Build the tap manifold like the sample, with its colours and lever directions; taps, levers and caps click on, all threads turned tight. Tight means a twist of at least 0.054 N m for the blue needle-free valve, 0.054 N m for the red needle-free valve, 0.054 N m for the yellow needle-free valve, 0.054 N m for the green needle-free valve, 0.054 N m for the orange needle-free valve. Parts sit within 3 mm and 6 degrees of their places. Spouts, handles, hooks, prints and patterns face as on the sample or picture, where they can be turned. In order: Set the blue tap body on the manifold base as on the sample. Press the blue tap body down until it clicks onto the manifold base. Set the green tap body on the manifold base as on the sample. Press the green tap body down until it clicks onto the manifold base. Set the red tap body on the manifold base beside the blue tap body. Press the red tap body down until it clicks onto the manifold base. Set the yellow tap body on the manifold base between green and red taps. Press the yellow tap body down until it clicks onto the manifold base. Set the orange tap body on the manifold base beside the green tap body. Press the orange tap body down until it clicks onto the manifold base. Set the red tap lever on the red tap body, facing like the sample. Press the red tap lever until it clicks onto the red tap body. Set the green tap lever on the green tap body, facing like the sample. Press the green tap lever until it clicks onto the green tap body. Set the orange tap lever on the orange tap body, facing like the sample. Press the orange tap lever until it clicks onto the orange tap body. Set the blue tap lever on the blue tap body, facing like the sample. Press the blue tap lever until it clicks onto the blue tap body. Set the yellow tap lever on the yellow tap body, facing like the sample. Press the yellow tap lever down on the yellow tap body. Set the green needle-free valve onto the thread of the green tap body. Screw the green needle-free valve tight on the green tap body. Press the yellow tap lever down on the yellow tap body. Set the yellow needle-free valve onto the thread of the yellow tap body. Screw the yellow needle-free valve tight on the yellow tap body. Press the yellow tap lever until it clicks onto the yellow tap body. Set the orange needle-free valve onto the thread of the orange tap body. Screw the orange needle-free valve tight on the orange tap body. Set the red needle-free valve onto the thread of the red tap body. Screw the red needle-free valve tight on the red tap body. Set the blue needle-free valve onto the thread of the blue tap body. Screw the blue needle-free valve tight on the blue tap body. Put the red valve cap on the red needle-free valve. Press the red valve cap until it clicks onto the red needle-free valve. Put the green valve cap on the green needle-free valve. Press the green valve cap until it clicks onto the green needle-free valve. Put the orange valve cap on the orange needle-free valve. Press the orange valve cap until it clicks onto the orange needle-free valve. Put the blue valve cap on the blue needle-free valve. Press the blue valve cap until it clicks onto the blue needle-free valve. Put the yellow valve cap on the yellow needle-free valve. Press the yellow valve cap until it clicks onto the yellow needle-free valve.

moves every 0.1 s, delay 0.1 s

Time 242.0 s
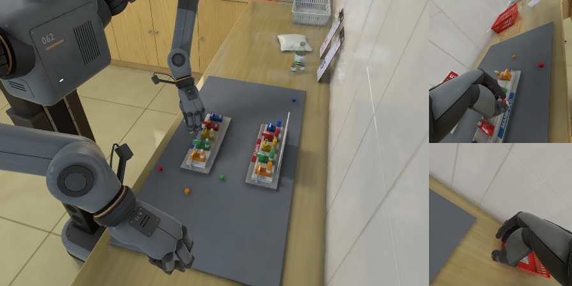C544 R486630309500600500593500463027t517524623i525568625m506569624r487540567e375558322 L487670442501600499445502583007t517465623i525441624m506443625r487460560e482562529

L523491504501457499500r500499498e503524504
L521493505500456499500e508522495
L519494505500457499500
L518496505501457499500r500499499
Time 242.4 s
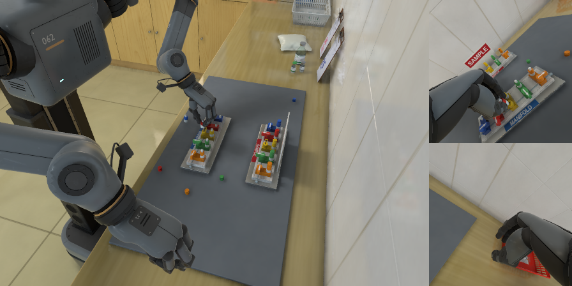C544 R486630310500600500593499463027t517524623i525568625m506569624r487540567e375559322 L497666444501600499406501533007t517465623i525441624m506443625r487459558e483570531

L516499505501457499500
L514501506500457499500e515509471
L513503507500456499500e513510470
L511504508500457499500e510512474
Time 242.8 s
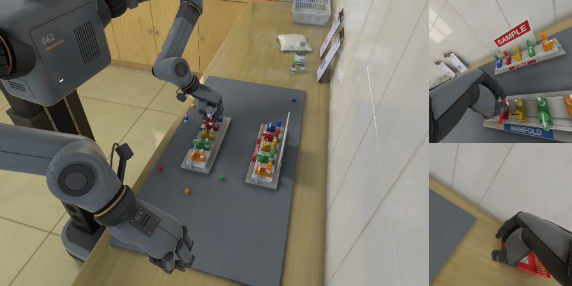C544 R486630309500600500593499463027t517524623i525568625m506569624r487540567e375558322 L503666447501600500405501470007t517465623i525441624m506443625r487458557e489574520

L508505509500457499500e508514480
L506504508500462499500e506511484
L503503506500473500500e503508488
L502502504501481500500e502507492
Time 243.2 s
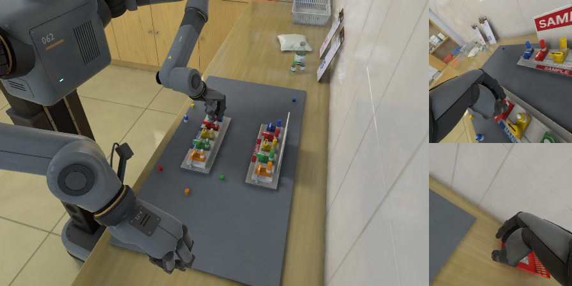C544 R486630309500600500593499463027t517524623i525568625m506569624r487540567e375558322 L507668451502600500437502422007t517465623i525441624m506443625r487458557e493579511

L501502504500484500500e501509498
L501502503500484499500e497532507
L501502502500485499500e491553516
L501503504500487500500e487556515
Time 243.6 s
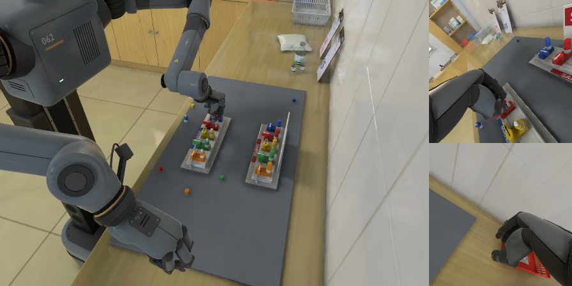C544 R486631309500600500593499463027t517524623i525568625m506569624r487540567e375558322 L507668452502600501459502409007t517465623i525441624m506443625r487458557e493585511

L501501505500492500500e489537510
R500500500 Le494517505
hold
hold
